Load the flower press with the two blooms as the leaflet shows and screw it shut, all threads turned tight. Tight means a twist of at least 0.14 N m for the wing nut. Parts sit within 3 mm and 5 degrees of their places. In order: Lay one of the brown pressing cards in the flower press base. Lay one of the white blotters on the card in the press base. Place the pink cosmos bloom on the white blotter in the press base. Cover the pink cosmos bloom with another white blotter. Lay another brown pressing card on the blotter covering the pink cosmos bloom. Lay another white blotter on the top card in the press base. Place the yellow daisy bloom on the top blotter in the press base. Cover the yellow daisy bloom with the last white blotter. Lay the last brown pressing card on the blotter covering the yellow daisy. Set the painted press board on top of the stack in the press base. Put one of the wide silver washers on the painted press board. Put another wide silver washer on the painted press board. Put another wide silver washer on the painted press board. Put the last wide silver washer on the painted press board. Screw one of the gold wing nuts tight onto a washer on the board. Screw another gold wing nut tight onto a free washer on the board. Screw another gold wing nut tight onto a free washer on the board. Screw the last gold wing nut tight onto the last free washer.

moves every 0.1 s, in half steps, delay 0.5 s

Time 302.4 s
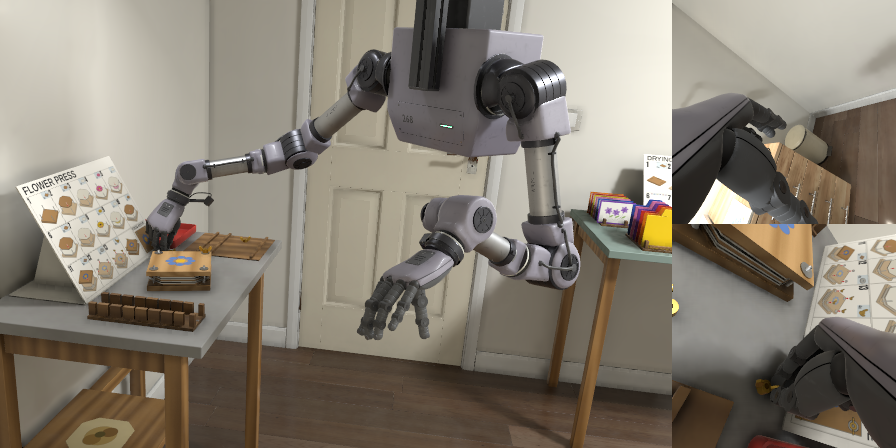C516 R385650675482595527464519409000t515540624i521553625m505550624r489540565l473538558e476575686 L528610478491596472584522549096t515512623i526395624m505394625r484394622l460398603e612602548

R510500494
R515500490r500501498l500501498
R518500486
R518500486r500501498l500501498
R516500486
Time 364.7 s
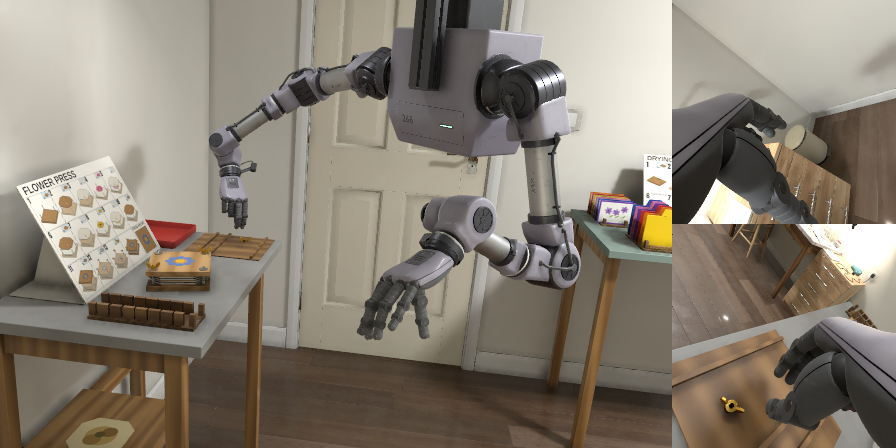C516 R433637707499600502537502407025t515527625i522567626m505567625r489540566l473538559e481536715 L528610478491596472585522549096t515512623i526395624m505394625r484394622l460398603e612602548

R504508501
R507516504502502501500
R509526507502504501500
R507530506
R503528503500502500500
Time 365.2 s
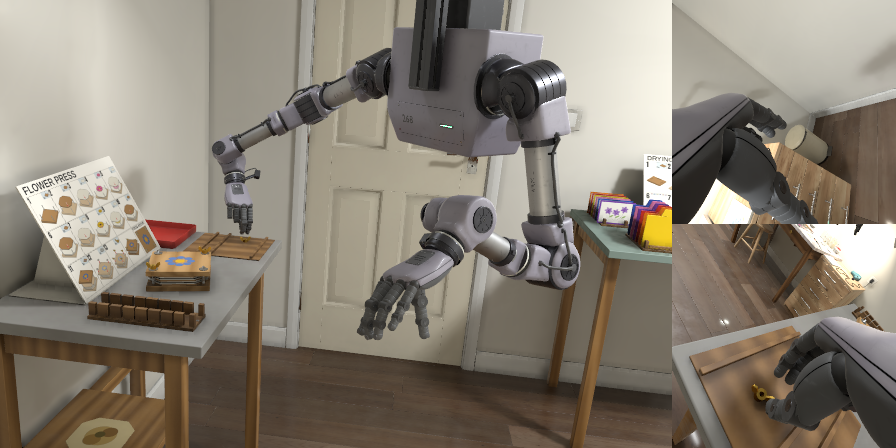C516 R436642712500600499537499407025t515527625i522567626m505567625r489540566l473538559e484547714 L528610478491596472584522549096t515512623i526395624m505394625r484394622l460398603e612602548

R502524501
hold
hold
hold
R500502500t500503500i500497500m500498500
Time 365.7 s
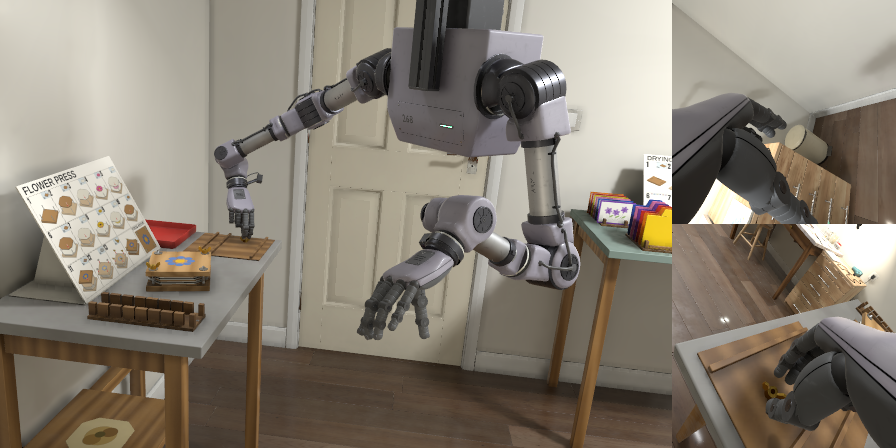C516 R437647713500600500536500407025t515527625i522567626m505567625r489540566l473538559e485551713 L528610478491596472584522549096t515512623i526395624m505394625r484394622l460398603e612602548

Rt500506500i499494500m500495500
Rt500506500
Rt500507500i499494500m500495500
Rt500507499i499494500m500495500
Rt500507499i499494500m500495500
Rt500507499i499493499m500495500
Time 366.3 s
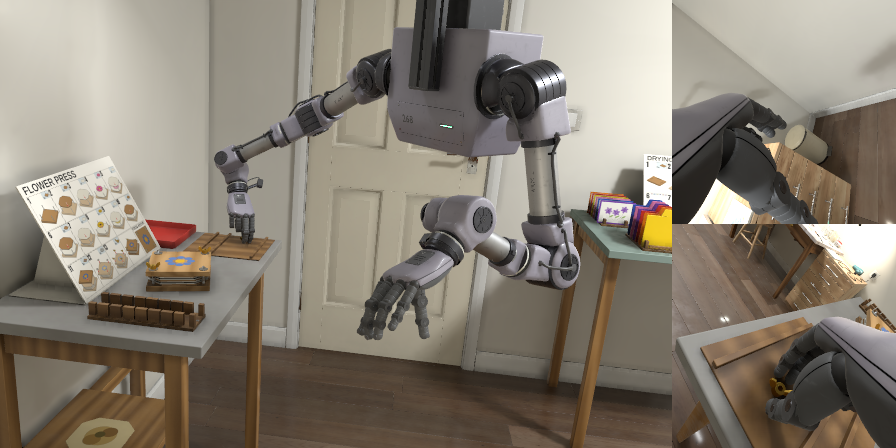C516 R437650713500600500535500406025t515527625i522566626m505567625r489540566l473538559e485555711 L528610478491596472584522549096t515512623i526395624m505394625r484394622l460398603e612602548

Rt500501500i500499499m500495500
Rt501504499i500496499m500498499
Rt501509497i500495498m500497498r500500498l500500498
Rt502513496i499492498m500496497r500500497
Rl500500497
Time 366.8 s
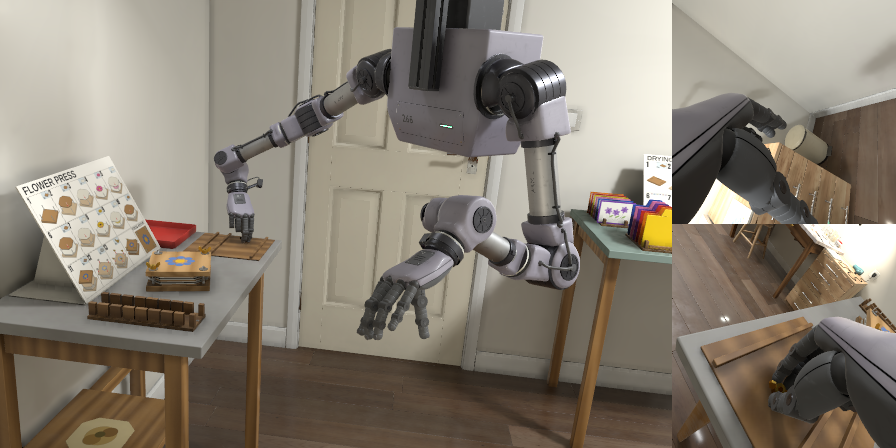C516 R437650713500600501535501406009t515535625i521558626m505559625r489540566l473538559e485555711 L528610478491596472584522549096t515512623i526395624m505394625r484394622l460398603e612602548

Rt502513496m500494498r500500497
Rr500500497l500500498
Rl500500498
Rr500500497l500500498
hold
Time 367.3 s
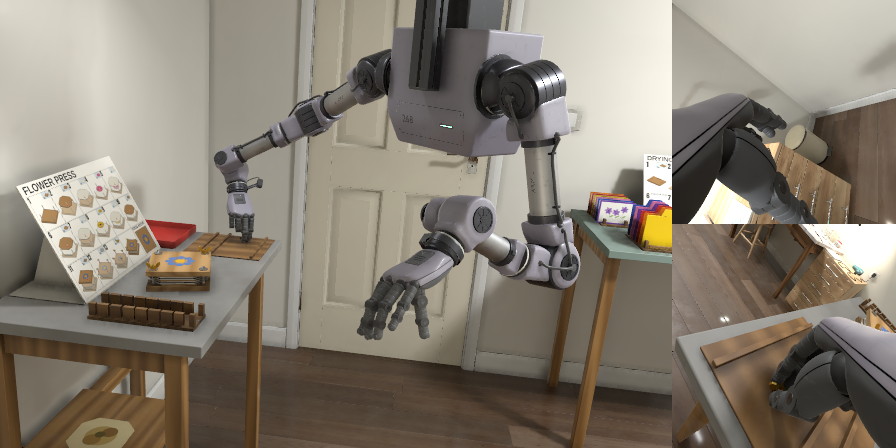C516 R437650713500600500535500406006t515536625i521556626m505558625r489540565l473538558e485555711 L528610478491596472584522549096t515512623i526395624m505394625r484394622l460398603e612602548

R500500500502500499500r500501497l500501498
R497490495506500493500
R491476489511504489500
R474466468513516489500i499492497m500495497r500501498l500501498
R459464447513530491500
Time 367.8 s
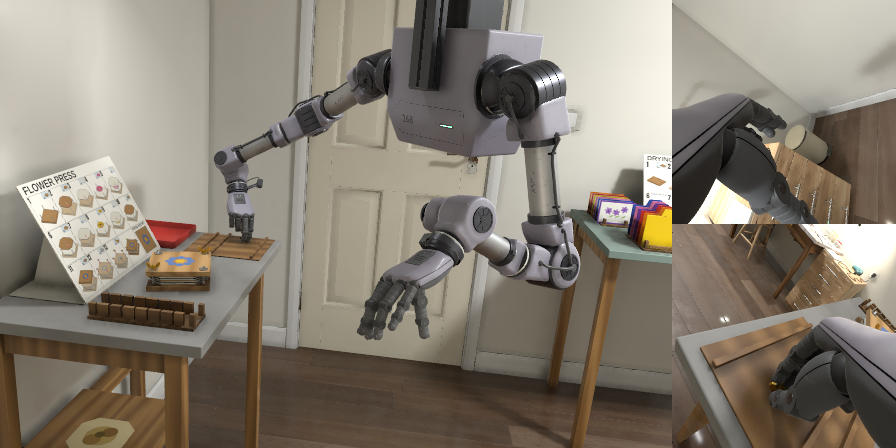C516 R437650713500600500535500406006t515536625i521556626m505557626r489540560l473538554e485555711 L528610478491596472584522549096t515512623i526395624m505394625r484394622l460398603e612602548

R444472424510546494500
R436480409507556496500
R427480398506564500500
R421480390508570502500
R419478388507574504500
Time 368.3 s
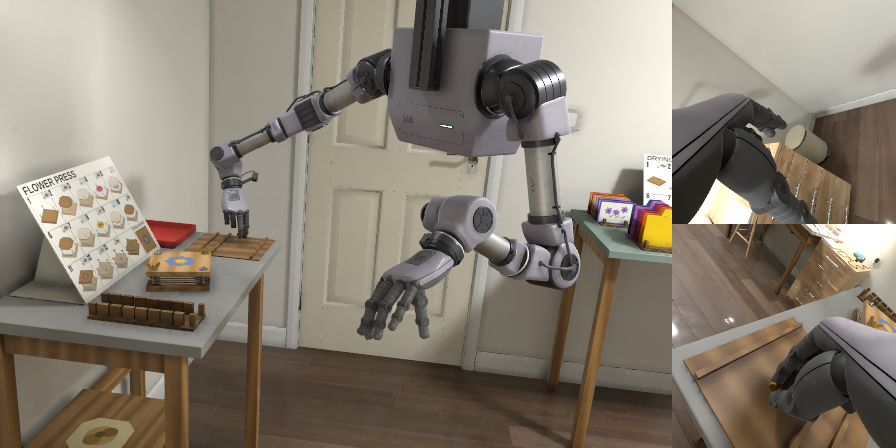C516 R434645709507599508528506404006t515536625i521556626m505557625r488542557l473539552e484552712 L528610478491596472584522549096t515512623i526395624m505394625r484394622l460398603e612602548

R417478381506578508500
R419476382504580509500
R423474383503580511500
R428474388503578513500
R435476399503576513500
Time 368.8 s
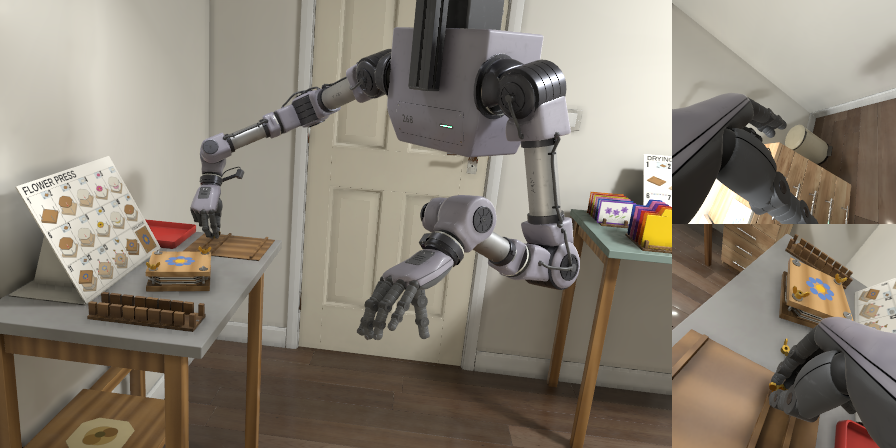C516 R417639685515598510476514404006t515536625i521556626m505557625r488542556l472539551e482549712 L528610478491596472584522549096t515512623i526395624m505394625r484394622l460398603e612602548

R444476410501574513500
R457480424500566515500
R478490446501554517500
R498502470504540516500
R507506491503522511500
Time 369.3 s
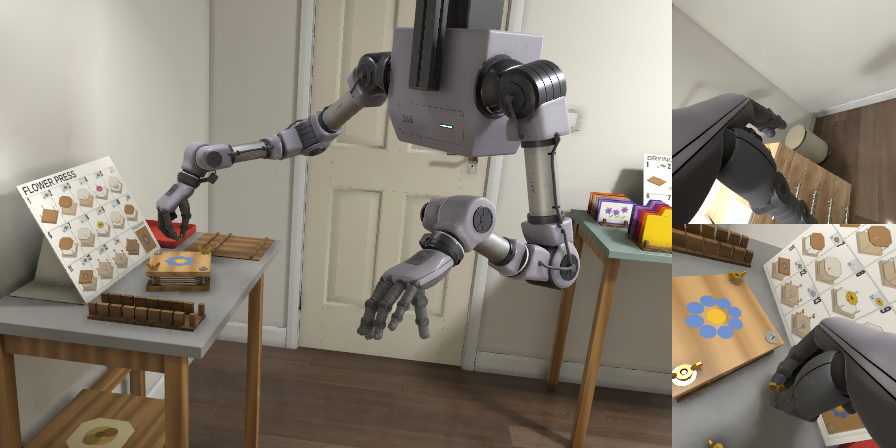C516 R397633655513599504419512443006t515536625i521556626m505557625r488542556l472539551e485568701 L528610478491596472584522549096t515512623i526395624m505394625r484394622l460398603e612602548

hold
hold
hold
hold
hold
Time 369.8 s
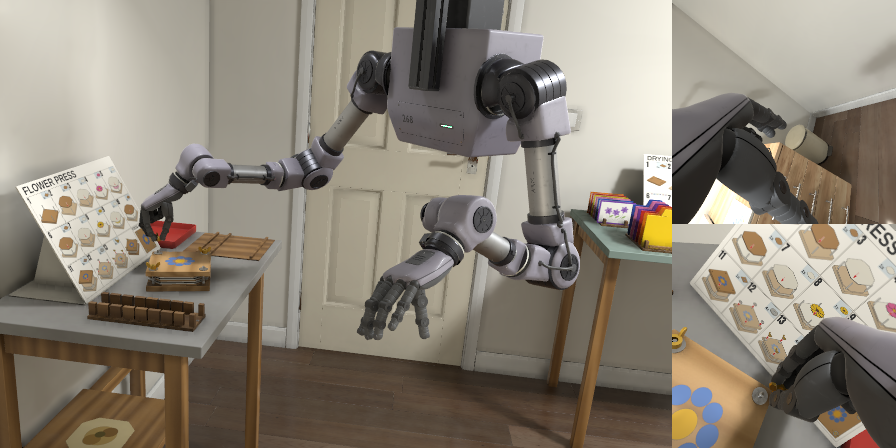C516 R390630641501600500401501487006t515536625i521556626m505557625r488542556l472539551e487587679 L529610478491596472584522549096t515512623i526395624m505394625r484394622l460398603e612602548

hold
R500502500
hold
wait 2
R501504498498508499500
R501512496496518501500
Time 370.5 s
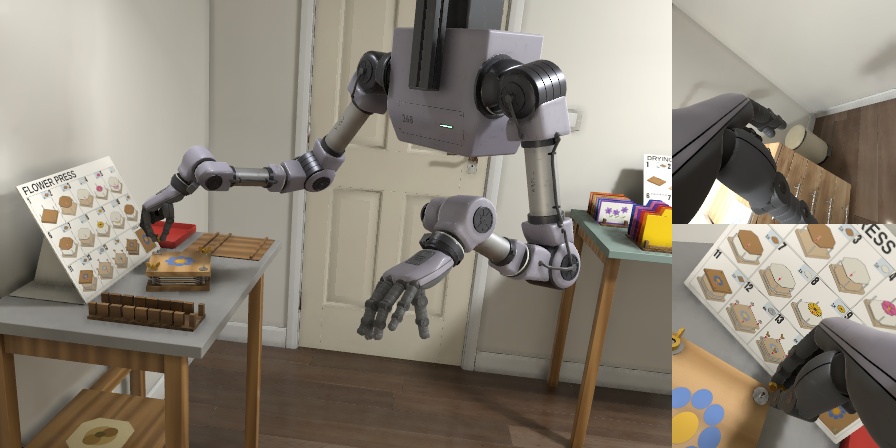C516 R390630641500600500401500488006t515536625i521556626m505557625r488542556l472539551e489588678 L528610478491596472584522549096t515512623i526395624m505394625r484394622l460398603e612602548

R502518494493526502500
R502518494493528502500
R500518494495524503500
R499516496496518501500
R501516496498512501500
R500512500
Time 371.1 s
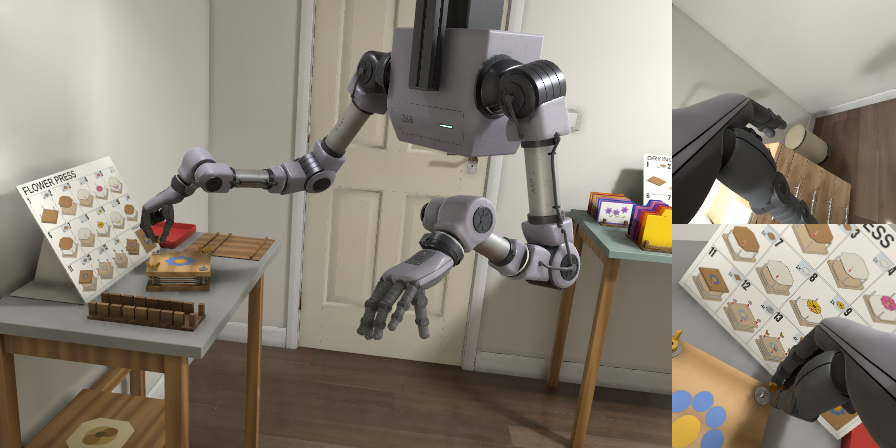C516 R390631640500600499400500494006t515536625i521556626m505557625r488542556l472539551e489589676 L528610478491596472584522549096t515512623i526395624m505394625r484394622l460398603e612602548

R500508500500500500500
R500504500500502500500
R500502500500522500500
R500504500501546498500
R500504500501572498500
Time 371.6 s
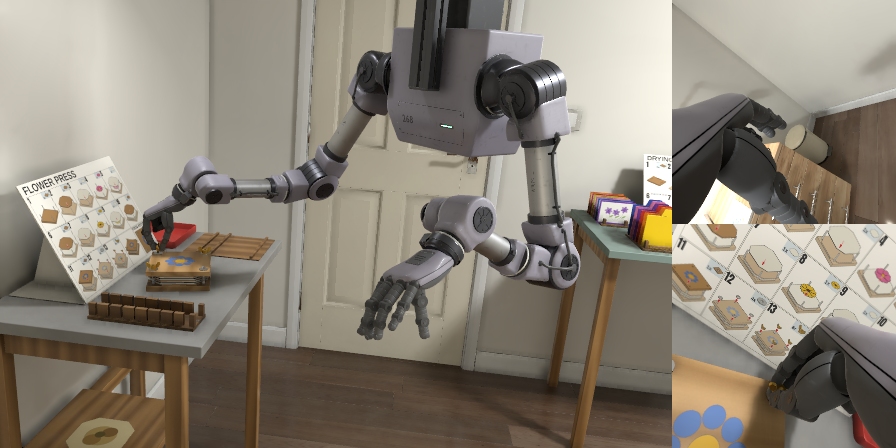C516 R390635639498600495401499513006t515536625i521556626m505557625r488542556l472539551e491592671 L528610478491596472584522549096t515512623i526395624m505394625r484394622l460398603e612602548

R500504500500586500500
R500502500502586501500
R500502500502572499500
R502502501502544499500
hold
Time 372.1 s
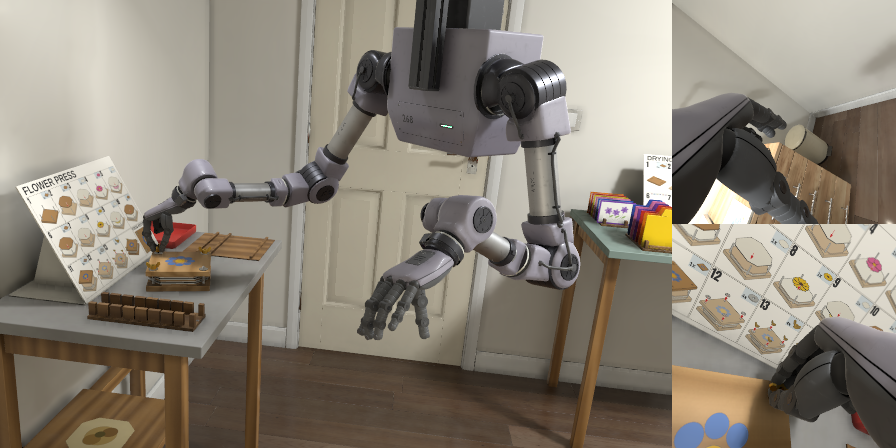C516 R390636639497600495404498529006t514536625i521555626m505558625r488542556l472539551e491594666 L528610478491596472584522549096t515512623i526395624m505394625r484394622l460398603e612602548

hold
hold
Rt501510497i500495498m500496499r500501500l500501500
Rt500503499i500498499m500499499
Rt500499500i500501500m500501500r500499500l500499500
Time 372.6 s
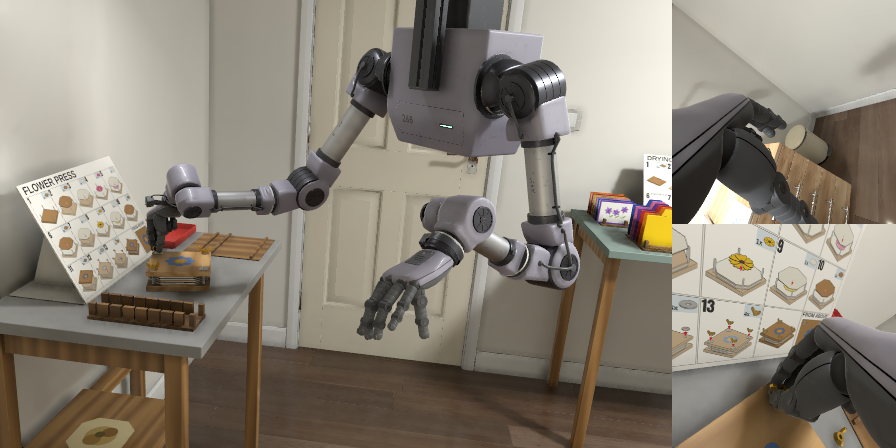C516 R389636639495600498440498580006t514536625i521555626m505558625r488542556l472539551e485594648 L528610478491596472584522549096t515512623i526395624m505394625r484394622l460398603e612602548

Rr500499500l500499500
Rt500499500i500501500m500501500
Rt500499500m500501500
Rt500497500i500503500m500503500
Rt500497500i500503500m500503500
Ri500503500
Rm500500499
R498498499498502499500t501500500i500502500m500499500r500499504l500499503
R494494500494514490500t501501500r500499505l500499505
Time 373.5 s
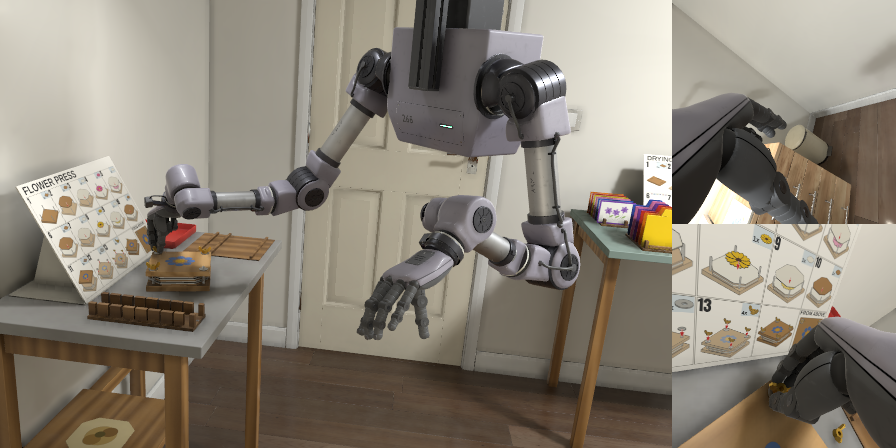C516 R390636639495600499440498580010t514534625i521558626m505560625r488542556l473539551e485594647 L528610478491596472584522549096t515512623i526395624m505394625r484394622l460398603e612602548

R491490502491528481500r500498506l500500506
R489488503486546484500r500499506l500499505
R495492505484560489500r500500505
R502498509483570493500l500499502
R502500507483574495500i500499499l500500501
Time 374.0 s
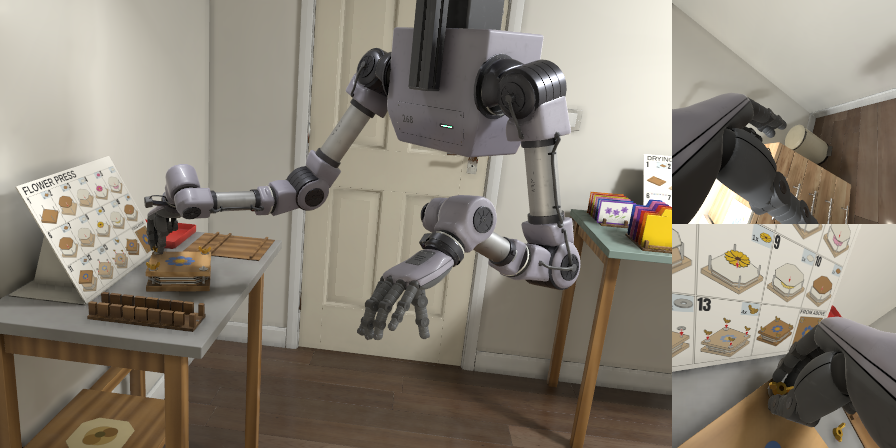C516 R390637639496600498441499581016t514531625i522561626m505562625r488541558l473538553e485593647 L529610478491596472584522549096t515512623i526395624m505394625r484394622l460398603e612602548

R503500505488572497500m500499500
R503498503496556499500t501501499
R502490501500502500500
R499482498500446500500t501502499
R497480497500408500500t500501500
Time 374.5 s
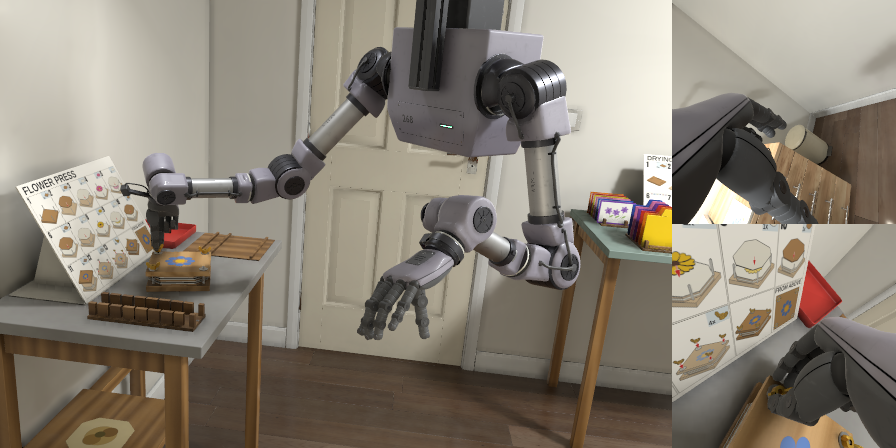C516 R389635640503599485480515597016t515532625i522562626m505562625r489540565l473537559e473585642 L528610478491596472584522549096t515512623i526395624m505394625r484394622l460398603e612602548

R497484495500396500500
R497490495500388500500
R500498494500390500500
R500500494499388502500
R502500494498386501500
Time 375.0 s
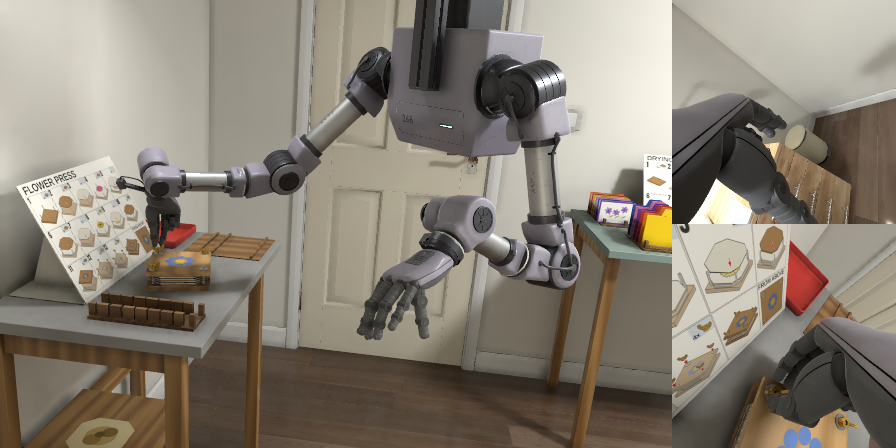C516 R389632640502598480491520598014t515533624i522561625m505562625r489540566l473537559e470583642 L528610478491596472584522549096t515512623i526395624m505394625r484394622l460398603e612602548

R504500495498386499500
R504500495498390499500
R504500495498390499500
R505500497498390499500
R505498497496392499500
